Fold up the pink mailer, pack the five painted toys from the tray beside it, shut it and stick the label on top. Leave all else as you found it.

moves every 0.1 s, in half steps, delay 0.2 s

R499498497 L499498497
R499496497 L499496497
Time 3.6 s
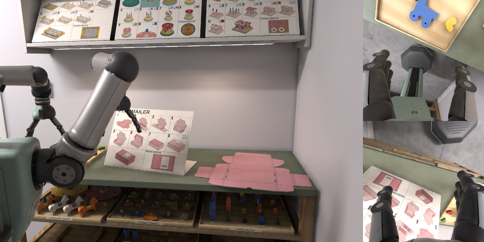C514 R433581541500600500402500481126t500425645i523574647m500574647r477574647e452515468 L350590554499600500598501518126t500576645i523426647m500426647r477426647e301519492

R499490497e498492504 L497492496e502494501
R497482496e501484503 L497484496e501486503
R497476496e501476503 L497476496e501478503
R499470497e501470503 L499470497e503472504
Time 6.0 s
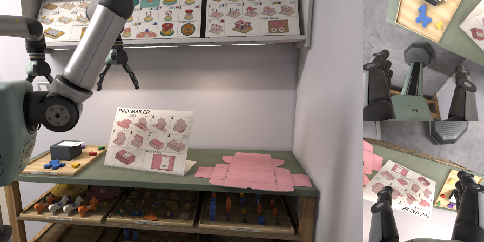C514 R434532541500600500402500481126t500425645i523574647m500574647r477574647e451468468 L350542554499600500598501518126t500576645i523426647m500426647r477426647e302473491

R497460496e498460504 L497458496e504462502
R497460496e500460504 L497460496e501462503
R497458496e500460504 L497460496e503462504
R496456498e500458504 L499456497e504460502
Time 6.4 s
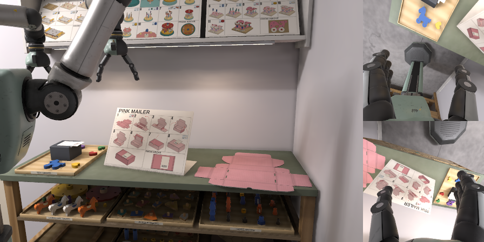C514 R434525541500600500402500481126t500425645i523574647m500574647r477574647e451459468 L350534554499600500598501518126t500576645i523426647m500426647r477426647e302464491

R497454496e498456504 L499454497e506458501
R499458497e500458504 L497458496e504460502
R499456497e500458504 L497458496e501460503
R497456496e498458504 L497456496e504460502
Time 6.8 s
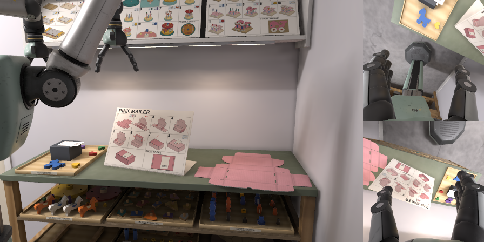C514 R434515542500600500402500481126t500425645i523574647m500574647r477574647e451450468 L350524554499600500598501518126t500576645i523426647m500426647r477426647e302454491

R497454496e498458504 L497454496e504460502
R497458496e500460504 L497458496e504462502
R497460496e500460504 L499460497e503462504
R499460497e503460504 L499462497e502462505
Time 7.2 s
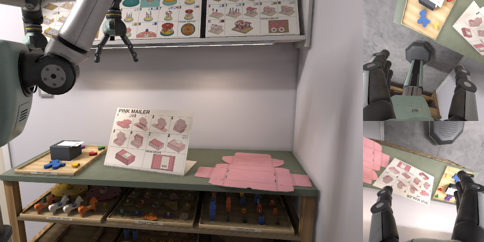C514 R433506541500600500402500481126t500425645i523574647m500574647r477574647e451441468 L350515554499600500598501518126t500576645i523426647m500426647r477426647e302445491

R499464497e506462505 L497466496e499462506
R497472496e506470505 L497472496e497468507
R497480496e503478504 L497480496e500480504
R497486496e498488504 L497488496e504490502
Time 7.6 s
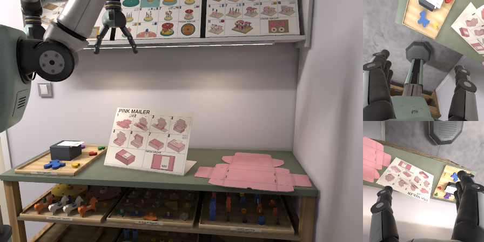C514 R433499542500600500402500481126t500425645i523574647m500574647r477574647e452433468 L350508554499600500598501518126t500576645i523426647m500426647r477426647e301437492

hold
hold
hold
E509502
E530506
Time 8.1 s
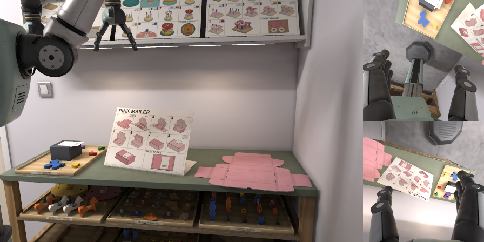C514 R433497542500600500402500481126t500425645i523574647m500574647r477574647e452431468 L350507554499600500598501518126t500576645i523426647m500426647r477426647e301436492

E560511
E592517
E619522
E640526
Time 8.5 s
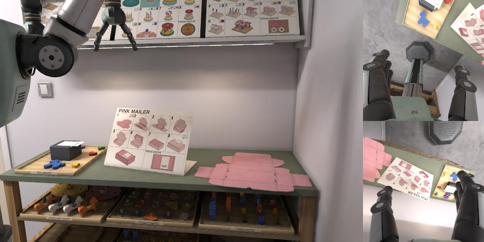C514 R433497542500600500402500481126t500425645i523574647m500574647r477574647e452431468 L350507554499600500598501518126t500576645i523426647m500426647r477426647e301436492

E652528
E655529
E650528
E633525
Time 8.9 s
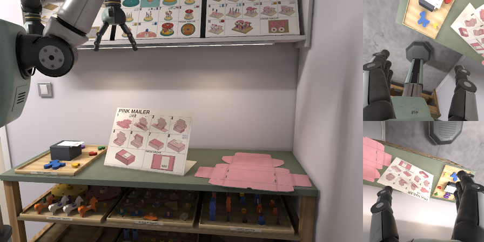C514 R433497542500600500402500481126t500425645i523574647m500574647r477574647e452431468 L350507554499600500598501518126t500576645i523426647m500426647r477426647e301436492

E609520
E578514
hold
hold
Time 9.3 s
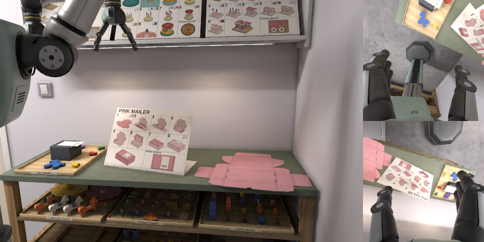C514 R433497542500600500402500481126t500425645i523574647m500574647r477574647e452431468 L350507554499600500598501518126t500576645i523426647m500426647r477426647e301436492

hold
hold
hold
hold
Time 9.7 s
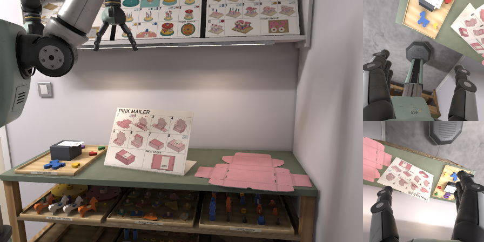C514 R433497542500600500402500481126t500425645i523574647m500574647r477574647e452431468 L350507554499600500598501518126t500576645i523426647m500426647r477426647e301436492

hold
Rt500502500i500498500m500498500r500498500 L486542483503490499500t500498500i500502500m500502500r500502500
Rt500505500i500495500m500495500r500495500 L477588468506480495500t500494500i500506500m500506500r500506500
Rt500508500i500492500m500492500r500492500 L468604463508476494500t500491500i500509500m500509500r500509500
Rt500510500i500490500m500490500r500490500 L468600463508476494500t500490500i500510500m500510500r500510500
Rt500510500i500490500m500490500r500490500 L472600462506476495500t500490500i500510500m500510500r500510500
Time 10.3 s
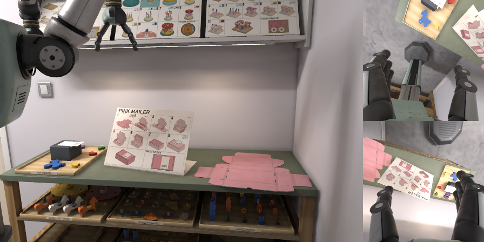C514 R434497541500600500402500481124t500428645i523570647m500570647r477570647e452431468 L347519550501600503596498527123t500572645i523431647m500431647r477431647e285441499

Rt500508499i500489499m500489499r500489499 L476602461506476495500t500492500i500510500m500510500r500510500
Rt500507499i500489499m500489499r500489499 L477602461506476495500t500494500i500511500m500511500r500511500e454546527
Rt500506500i500489500m500489500r500489500 L474604463506476495500t500494500i500511500m500511500r500511500e461546525
Rt500506500i500490500m500490500r500490500 L471600464508476496500t500493500i500511500m500511500r500511500
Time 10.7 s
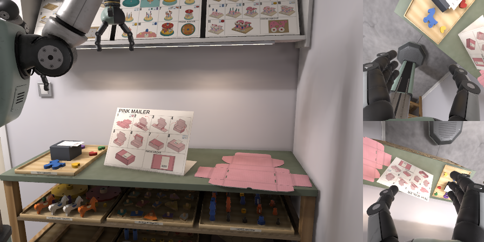C514 R433497541500600500402500481097t500440645i523554646m500554646r477554646e452431468 L341545542504600509588493546098t500560646i523445647m500445647r477445647e271451506

Rt500508500i500489500m500489500r500489500 L470602463508476494500t500492500i500511500m500511500r500511500
Rt500509500i500489500m500489500r500489500 L470600463506476495500t500492499i500511500m500511500r500511500
Rt500510500i500488500m500488500r500488500 L471600464506476495500t500491499i500512500m500512500r500512500
Rt500510499i500488500m500488500r500488500 L474600463508476496500t500490500i500512500m500512500r500512500e497556529
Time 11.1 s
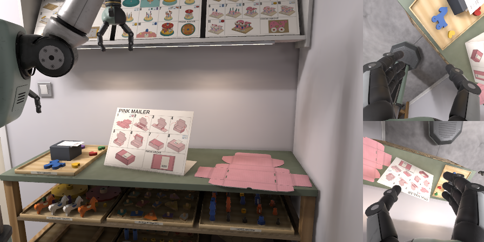C514 R433497542500600500402500481077t500447645i523542646m500542646r477542646e452431468 L335567535505599515578487561077t500553646i523458647m500458647r477458647e265463512

Rt500510500i500488500m500488500r500488500 L475592465508478496500t500490500i500512500m500512500r500512500
Rt500510500i500488500m500488500r500488500 L484556476505486497500t500490500i500512500m500512500r500512500
Rt500510500i500488500m500488500r500488500 L494516492t500490500i500512500m500512500r500512500
Rt500511500i500488500m500488500r500488500 L497500497t500489500i500512500m500512500r500512500
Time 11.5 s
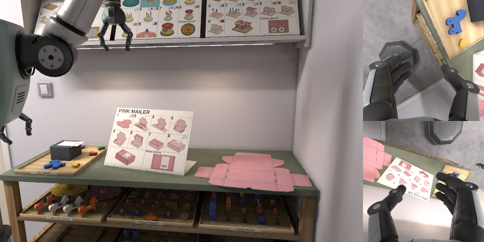C514 R433497542500600500402500481052t500458645i523528647m500528647r477528647e453431468 L330586529505598521568481571052t500542645i523472647m500472647r477472647e265474517

Rt500512500i500495500m500495500r500495500 Lt500489500i500506500m500506500r500506500
Rt500512500i500495500m500495500r500495500 Lt500488500i500506500m500506500r500506500
Rt500512500i500497500m500497500r500497500 Lt500488500
R497496495t500512500i500497500m500497500r500497500 Lt500487500
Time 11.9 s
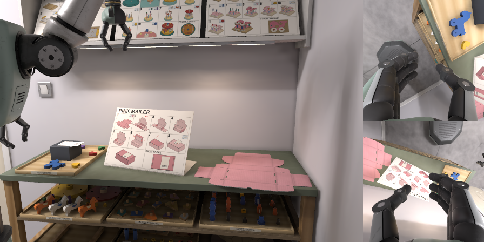C514 R433497541500600500402500481030t500470645i523518647m500518647r477518647e452431468 L330586529505598521568481571030t500530645i523482647m500482647r477482647e265474517

Rt500504499i500497500m500497500r500497500 L497496497t500497499i500503499m500503499r500503499
Rt500511496i500493498m500493498r500493498 Lt500489496i500506498m500506498r500506498
R497498495t500503500i500499500m500499500r500499500 Lt500497500i500500499m500500499r500500499
Rt500503500i500499500m500499500r500499500 Lt500497500i500500499m500500499r500500499
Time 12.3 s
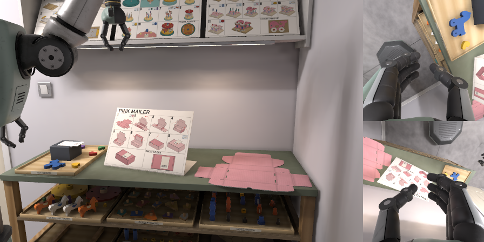C514 R433497541500600500402500481016t500480644i523514646m500514646r477514646e452431468 L330586529505598521568481571016t500520644i523487646m500487646r477487646e265474517

Rt500509497i500496499m500496499r500496499 Lt500492497i500503499m500503499r500503499
Rt500500501i500502501m500502501r500502501 Lt500484493i500508497m500508497r500508497
R501498496t500499501 Lt500487494i500507498m500507498r500507498
R506500494502502501500i500504501m500504501r500504501 Lt500506503i500495502m500495502r500495502
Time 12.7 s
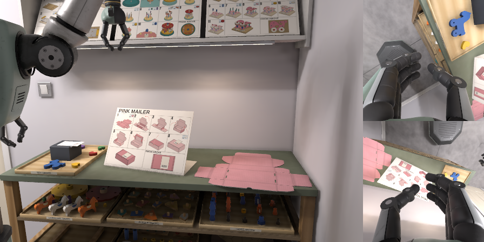C514 R433497541500600500402500481007t500486643i523511646m500511646r477511646e452431467 L330586529505598521568481571008t500514643i523489645m500489645r477489645e265474517

R513504493503504503500 Lt500510505
R521506492505506506500
R528510490504508508500
R531516489504508508500
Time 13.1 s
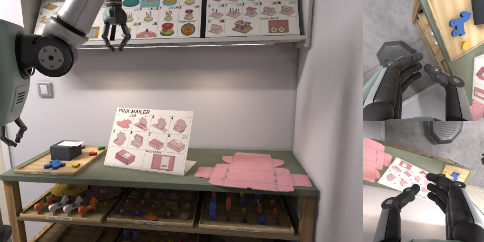C514 R436498541497600502401498484013t500484645i523515647m500515647r477515647e456433465 L330586529505598521568481571011t500515644i523486646m500486646r477486646e265474517

R533520489506508508500e536528480
R533524487507508511500e541534475
R533532487507510513500
R531540489506510514500
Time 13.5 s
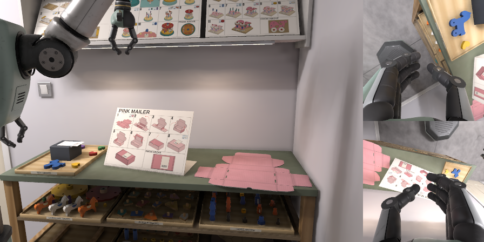C514 R443502539492600505401492489014t500484645i523515647m500515647r477515647e465440460 L330586529505598521568481571013t500516645i523485647m500485647r477485647e264474517

R526546491504508514500
R518554495505506516500
R507558498505504516500
R496562501505502516500
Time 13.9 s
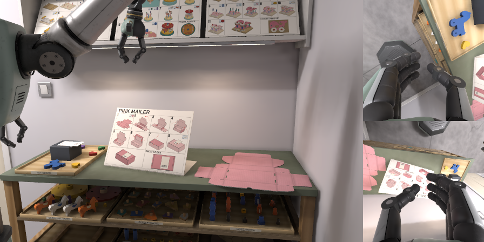C514 R449512538481598510402481495014t500484645i523515647m500515647r477515647e477454456 L330586529505598521568481571013t500516645i523485647m500485647r477485647e264474517

R483564507505500518500e545582510
R467568513505498518500e543592522
R453566517505494516500e537592530
R439564521503492516500e531590543
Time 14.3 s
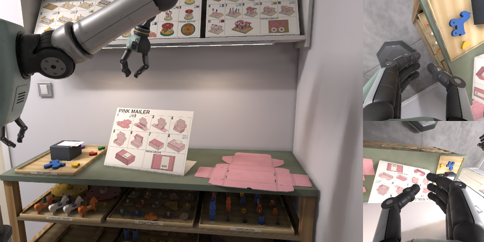C514 R447526539467593514406468495014t500484645i523515647m500515647r477515647e487472457 L330586529505598521568481571013t500516645i523485647m500485647r477485647e264474517

R427564525501490517500e521588561
R417568531497490518500e515588574
R411572531493492517500e503580583
R405576529489492513500e492570592
